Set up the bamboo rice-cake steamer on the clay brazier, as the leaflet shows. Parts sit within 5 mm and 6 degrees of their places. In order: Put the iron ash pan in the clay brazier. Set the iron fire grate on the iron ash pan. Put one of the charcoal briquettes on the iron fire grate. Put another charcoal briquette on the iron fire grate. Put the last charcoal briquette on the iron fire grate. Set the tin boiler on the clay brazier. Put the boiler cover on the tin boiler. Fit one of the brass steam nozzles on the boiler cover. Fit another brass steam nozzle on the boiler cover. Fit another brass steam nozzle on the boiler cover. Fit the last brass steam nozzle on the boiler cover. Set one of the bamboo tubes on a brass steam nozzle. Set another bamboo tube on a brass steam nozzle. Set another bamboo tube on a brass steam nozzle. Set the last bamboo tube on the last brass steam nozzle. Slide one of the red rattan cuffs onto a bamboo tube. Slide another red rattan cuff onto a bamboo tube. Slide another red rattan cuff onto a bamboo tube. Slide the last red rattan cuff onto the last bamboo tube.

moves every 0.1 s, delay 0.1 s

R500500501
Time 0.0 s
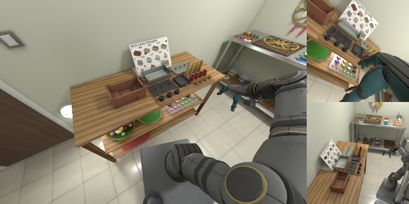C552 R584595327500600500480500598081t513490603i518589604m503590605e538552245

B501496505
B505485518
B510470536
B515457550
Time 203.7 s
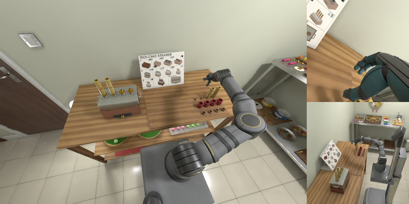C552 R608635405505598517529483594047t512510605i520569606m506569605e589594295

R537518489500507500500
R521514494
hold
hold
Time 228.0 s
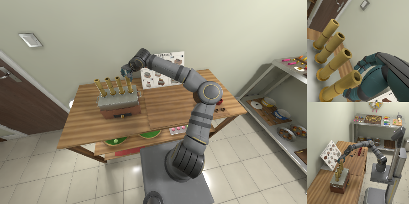C552 R459602381487599509426484565046t513510605i520569605m506569605e552577322

R549497522505502493500e520502492
R557512525506502492500e526506491
R560522527506503491500e529509491
R561527527506503491500e528510491
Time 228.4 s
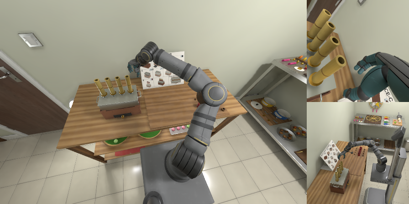C552 R472599387494599514426486566046t513510605i520569605m506569605e557577319

R561528527506503490500e527511490
R562529526506503490500e525511489
R562530523506503490500e525511488
R563530521506503491500e525511486
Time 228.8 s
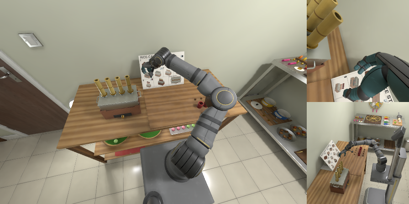C552 R493608396505598521427489568046t513510605i520569605m506569605e566581316

R564530516506503491500e526510483
R564531512506503490500e526510481
R565531506506503490500e527510477
R565531502506503490500e526509474
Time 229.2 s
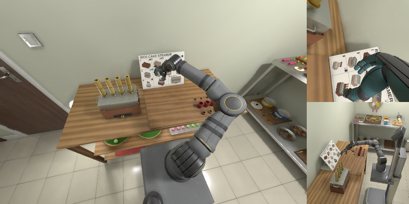C552 R514618402516595527429492569046t513510605i520569605m506569605e574584311

R566531497506504490500e526509470
R565530492506504490500e525508467
R564530487506503490500e524508464
R563530483506503491500e523508461
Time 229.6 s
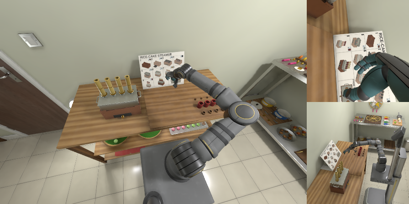C552 R536628401527590533431495572046t513510605i520569605m506569605e583587302

R563530479506503491500e521508458
R562529476506503491500e518508457
R561529473505503491500e516509455
R560528471505503491500e513510455
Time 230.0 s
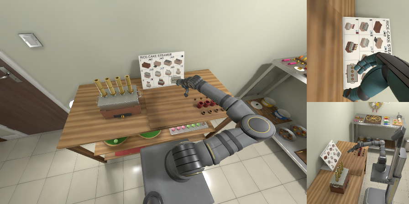C552 R557638395537584538432497574046t513510605i520569605m506569605e590590288

R560529470505503491500e510512456
R560529470505503491500e508514456
R558528471505503492500
R554528473505502492500
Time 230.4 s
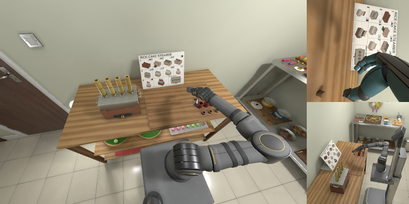C552 R577647386547578542435499576046t513510605i520569605m506569605e594594274

R543527479504502494500
R531525485503502495500
R518518492
hold
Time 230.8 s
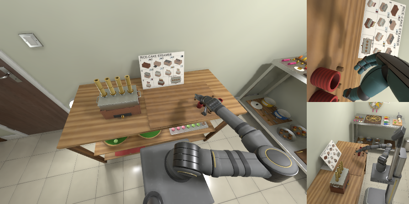C552 R592656378554572545436500577046t513510605i520569605m506569605e595600264

hold
hold
hold
hold
hold
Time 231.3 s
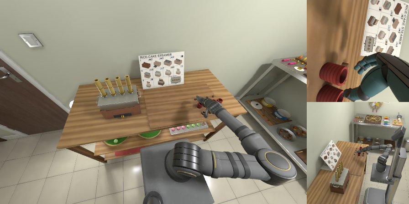C552 R595658377555571544437500578046t513510605i520569605m506569605e595602262

hold
R499500501
hold
hold
Rt500498500i500502500m500502500
Rt500495500i500505500m500505500
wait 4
R500501501
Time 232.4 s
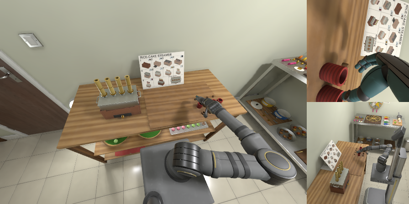C552 R595658377555571545437500578056t513505605i520574605m506573605e595602262

R500509501
R499518501
R499524501
R499525501
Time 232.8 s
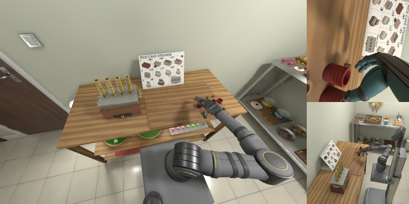C552 R595662377555571544437500578056t513505605i520574605m506573605e596604263

R500518501
hold
hold
hold
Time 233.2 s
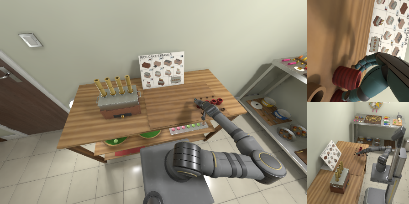C552 R595667377555571544437500578056t513505605i520574605m506573605e596610263

hold
Rt500503500i500496500m500497500
Rt500505500i500494500m500495500
Ri500494500
Rt500504500i500494500m500495500
Rt500504500i500495500m500495500
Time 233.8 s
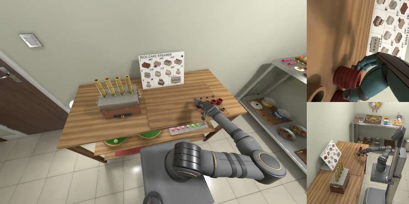C552 R595667377555571545437500578048t513509605i520569605m506570605e596610263

Rt500504500i500495500m500495500
Rt500504500i500495500m500495500
Rt500499500i500501500m500495500
Ri500501500m500495500
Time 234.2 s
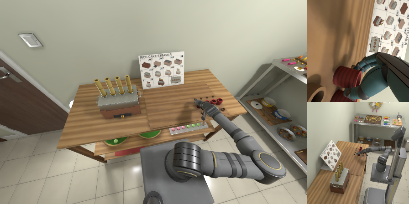C552 R595667377555571545437500578039t513512605i520564605m506564605e596610263

Rt500502500i500499500m500499500
Rt500508499i499496500m499499499
Rt500510499
R499498501i500496500m500497499
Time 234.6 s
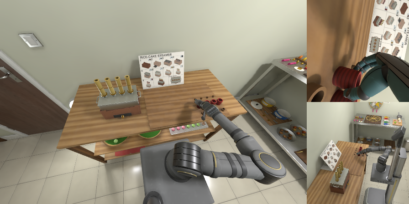C552 R595667377555571545437500578038t513512605i520563605m506562606e596610263

R496490502500499500500m500496499
R490479504500497500500i500495499
R477471510501494499500
R464467516502491499500
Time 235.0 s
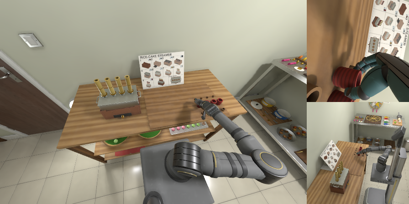C552 R593665378554571545436500577037t513513605i520563606m505562605e596607263

R453467521502488499500
R447467524502486499500e498481523
R445467525502486499500
R444467525502486499500
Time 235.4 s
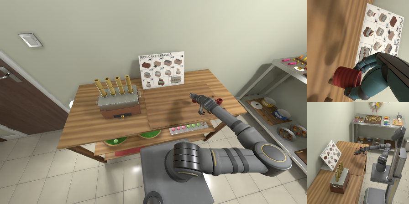C552 R580654384550569553428499569037t513513605i520563605m505562605e595600269

R444467525503485499500
R444467524503485499500
R444466523503485500500
R443466521502485499500e487481530
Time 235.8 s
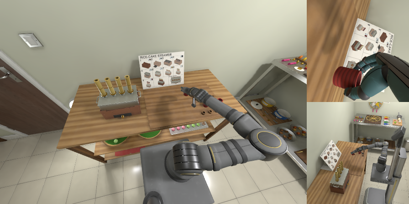C552 R562643392541567562417499556037t513513605i520563605m505562605e593594279

R442465518502485499500
R442465515503485499500
R441465510503485499500
R441464507503485499500e489495524
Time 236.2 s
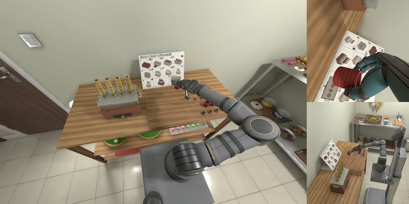C552 R543631399531565570409498541037t513513605i520563605m505562605e589587289

R441464503503484499500
R441464499503484500500
R442465495502484499500
R442465491502484499500
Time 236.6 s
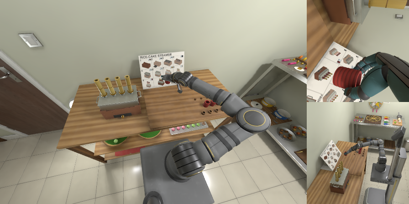C552 R523620401518562576403498525037t513513605i520563605m505562605e585586296

R443464487503484499500e487498519
R443464483503485500500e487498518
R444465480503485500500
R445466477502485499500
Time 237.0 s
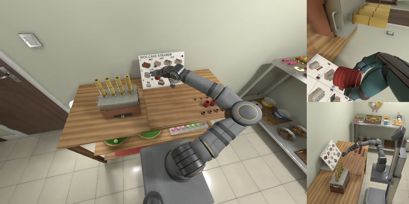C552 R504608397505560580400499507037t513513605i520563605m505562605e581584303

R446466475502485499500
R446466474502485499500
R446466473503485499500
R446467473503485499500
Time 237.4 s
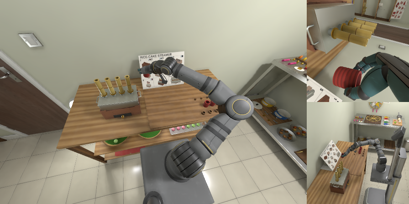C552 R485597389493558581400500491037t513513605i520563605m505562605e575581308

R447470473503486499500e475494519
R450475475502486500500e474496519
R459488480502489500500
R470500485501491500500
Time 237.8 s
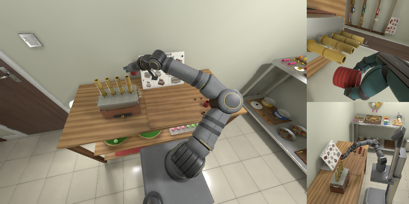C552 R467587381480556580403502474037t513513605i520563605m505562605e567579314

R483506491
hold
hold
hold
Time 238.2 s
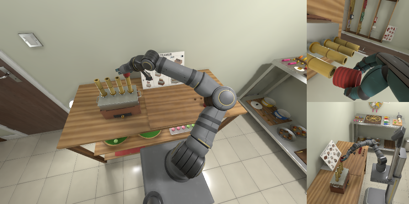C552 R459587377474555579406503467037t513513605i520563605m505562605e563578317

hold
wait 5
R501501500499500500500
R502504501497500500500
R502508501
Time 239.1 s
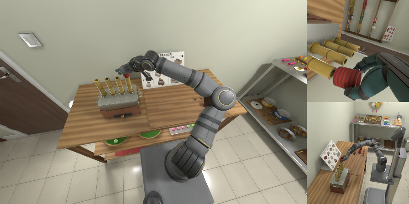C552 R459587377474556579406502467037t513513605i520563605m505562605e563579317

R501511501497500500500
R500511503
R499509505498500500500
R499506506497500500500
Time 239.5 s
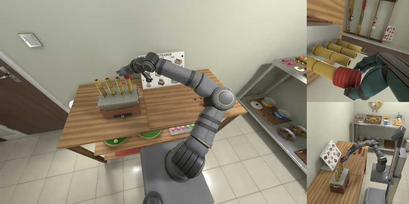C552 R459591377474558577406501467037t513513605i520563605m505562605e564580317

R500504504496500499500
R500503503495500499500
R500502503494500499500
R500502502494500499500
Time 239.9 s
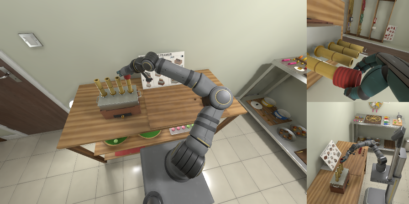C552 R459592378474562574406501467037t513513605i520563605m505562605e563581319

R500502503494500499500
R500502502494500499500
R500502502494500499500
R500502502494500498500
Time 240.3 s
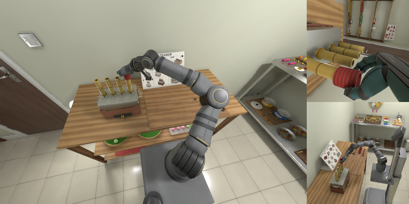C552 R459593379475567570406499467037t513513605i520563605m505562605e561581320

R500502503495500498500
R500502503495500498500
R500502502495500499500
hold
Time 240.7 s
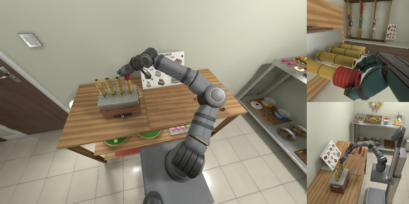C552 R459594380476572566406499467037t513513605i520563605m505562605e559582321

R500500501498500500500
hold
R500500500499500500500
hold
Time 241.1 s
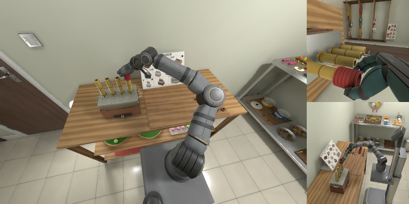C552 R459595380476573564406499467037t513513605i520563605m505562605e558582322

R501500500
R501505501
R501515501
R501527500
R500538500e509514503
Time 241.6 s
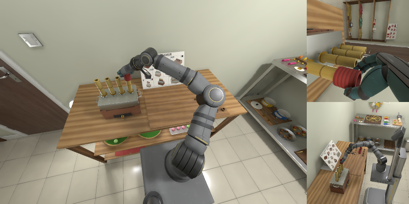C552 R459596380477574563406498467037t513513605i520563605m505562605e558583322

R500545500
R500549500
R501546499
R501539499
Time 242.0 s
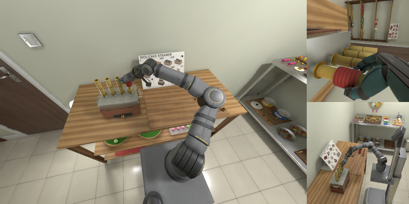C552 R459610380477574564406498467037t513513605i520563605m505562605e561587323

R501528499
hold
R500506500
hold
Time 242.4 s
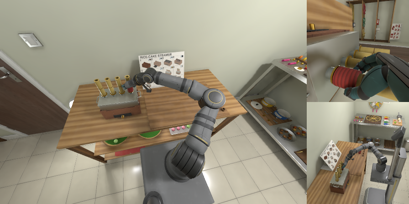C552 R459621380476574563406498467037t513513605i520563605m505562605e563589323

hold
hold
Rt501504500i499498500m500498500
Rt501500500i500500501m500500501
Rt500499500i500501500m500501500
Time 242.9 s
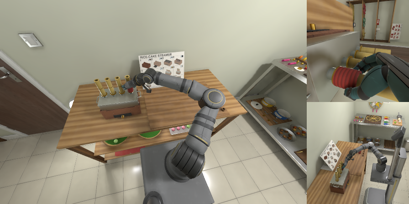C552 R459621380476574563406498467038t512513605i520563605m505562605e562590323

Rt500498500i500502500m500502500
Rt500498500i500502499m500502499
Rt500497500i500503500m500503500
Rt500496500i500506500m500506500
Rt500498500
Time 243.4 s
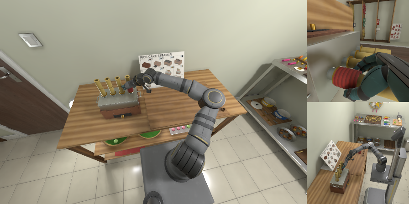C552 R459621380477574563406498467043t512510605i520565605m505565605e562590323

Rm500504500
hold
R502497494
R504494483
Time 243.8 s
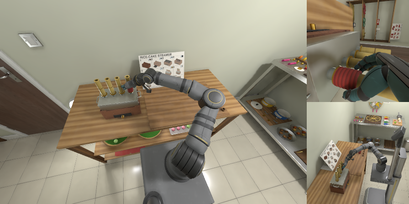C552 R459621380476574563406498467050t512508605i520570605m505570605e562590323

R513489473e518492484
R526485467e527494477
R541486474499501500500e536502472
R555491490499504499500e540510469
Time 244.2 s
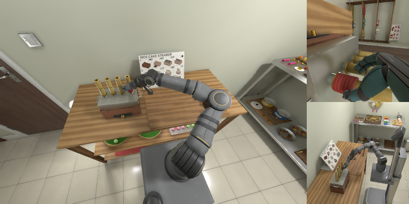C552 R462618373477574564406498467050t512508605i520570605m505570605e568587319

R562499508500507499500
R565506522500510499500
R563511530500512500500
R562515535500514500500
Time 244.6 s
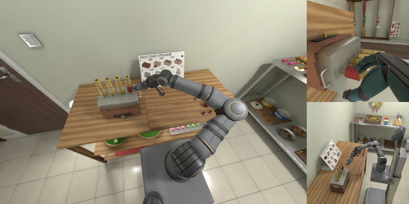C552 R481617372481574565404499473050t512508605i520570605m505570605e579591309

R560517538500515499500
R559517539501516499500e513511485
R559518539501516499500
R560518537501516499500
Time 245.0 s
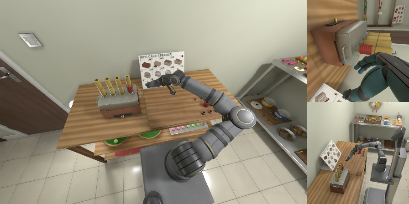C552 R501622384492574567401499489050t512508605i520570605m505570605e585595303

R561518535501516499500
R562519532500517499500
R564519528501517500500e508506487
R565520523501518500500e508506486
